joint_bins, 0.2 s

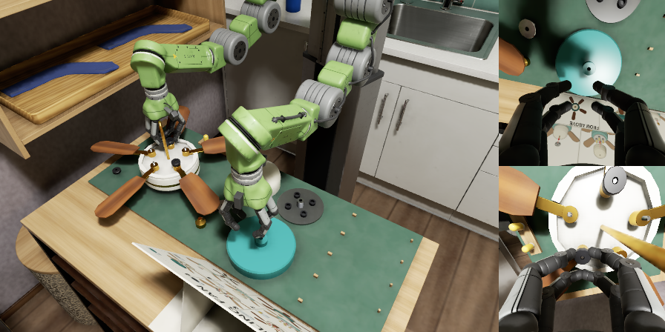R joints -16 0 63 49 119 149 131, 528 -69 108, 0 0 -100, 100 8 0, 15, tips 18 -15 144, 18 16 145, -18 4 141, -18 -5 141. L joints 18 6 63 48 112 157 34, 535 350 138, 0 0 -100, -50 87 0, 31, tips 19 23 146, 18 -24 147, -18 -23 146, -18 24 147. Torso joints 739. Base. Camera 812 759 786, -41 -59 -69, -81 59 -3

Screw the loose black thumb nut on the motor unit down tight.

128 126 125 135 125 131 145 1 128 128 128 128 128 128 128 128 128 128 128 128 128 128 128 128 128 128 128 63 128 128 128 128 128 128 128 128 128 128 128 128 128 128 128 128
